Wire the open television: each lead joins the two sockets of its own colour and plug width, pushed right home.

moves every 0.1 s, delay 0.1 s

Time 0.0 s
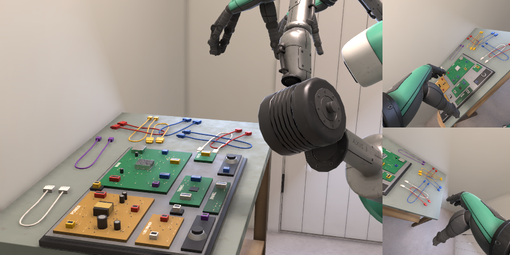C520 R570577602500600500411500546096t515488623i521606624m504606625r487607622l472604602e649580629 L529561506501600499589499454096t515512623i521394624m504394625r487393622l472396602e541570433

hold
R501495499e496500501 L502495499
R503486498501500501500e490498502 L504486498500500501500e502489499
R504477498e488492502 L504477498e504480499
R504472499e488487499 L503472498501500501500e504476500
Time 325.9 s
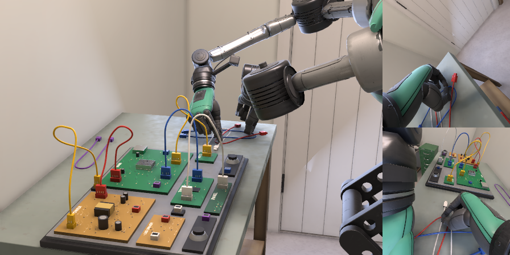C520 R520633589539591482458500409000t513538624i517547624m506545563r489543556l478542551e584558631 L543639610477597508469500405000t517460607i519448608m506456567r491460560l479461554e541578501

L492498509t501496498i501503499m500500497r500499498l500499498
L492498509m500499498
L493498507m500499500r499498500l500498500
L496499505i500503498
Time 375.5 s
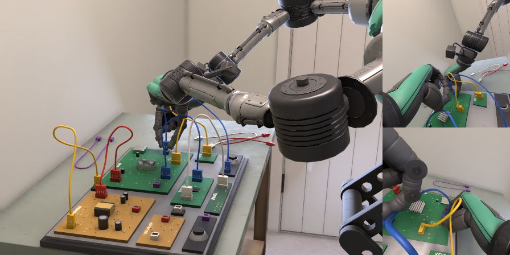C520 R488625555482592465409498542001t516535624i516557625m507545563r490543556l478542551e573553622 L496601537508585551536546419000t517460607i519448607m507456567r490459560l479460554e540565419

R501503500 L500501500
hold
hold
hold
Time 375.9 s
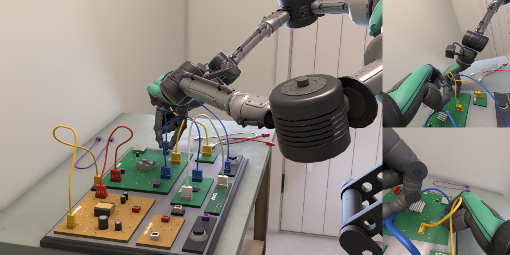C520 R488625555482592465409498542001t516535624i516557625m507545563r490543556l478542551e573553622 L496601537508585551536546419000t517460607i519448607m507456567r490459560l479460554e540566419

R501505501t502518494i503483493m500500501r500500501
R501507502t503527488i505474487e499500499
R502509502t503527488i505473487
R502510502t502527488
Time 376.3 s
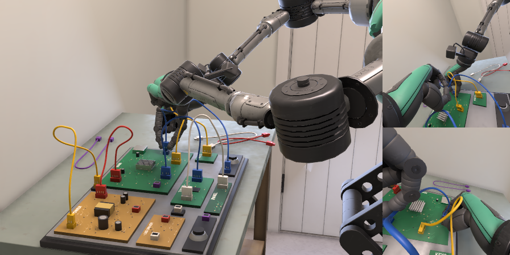C520 R488625555482592465409498541000t517536624i516557625m507545563r490543556l478542551e573553622 L496601537508585551536546419000t517460607i519448607m507456567r490459560l479460554e541566419

R502510502m500500499r500500499
hold
hold
R501505500t500514495i502486494
R500501500t500499500i500499500m500500501r500500501
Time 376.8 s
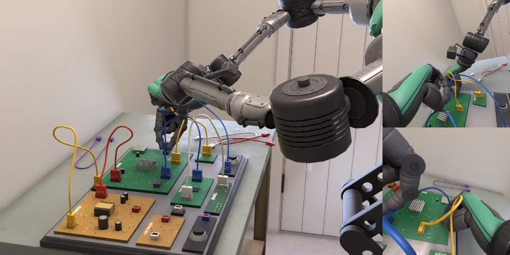C520 R488626555481592465409498541000t518537623i516557625m507545563r490543556l478542551e573553622 L496601537508585551536546419000t517460607i519448607m507456567r490459560l479460554e540566419

R500501500i500501500
R500500500500499499500t500499500i500501500
R500495501501495499500t500499500i500502500
R499489502501491499500t500498500i500502500
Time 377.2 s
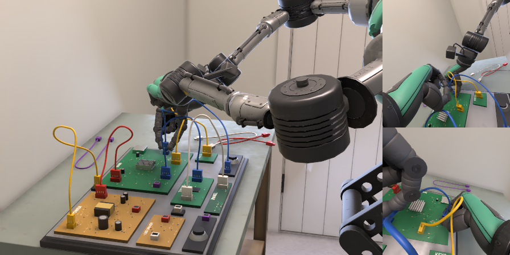C520 R488625555483592465408499540003t518534624i516560625m507545564r490543557l478542551e573552622 L496601537508585551536546418000t517460607i519448607m507456567r490459560l479460554e540566419

R498486503501489499500t500497500i499503500
R499487503500489499500i499502500
R499491502500493500500t500499500m500500501l500500501
Rt499499500i500501500m500501503r500499502l500499501
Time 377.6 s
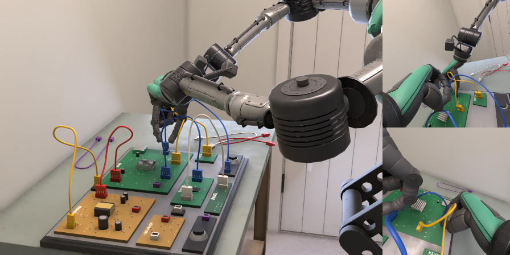C520 R487620556490593464403500526007t518532624i515562625m507545564r490543557l478542551e574548624 L496601537508585551536546419000t517460607i519448607m507456567r490459560l479460554e540566419

R500499500t498499500m499499506r500497504l501498505
Ri500501500m499499504r500499504l500499503
Rt498501501i500497500m499498508r500498507l501498507
R499499498t499503501i501495500
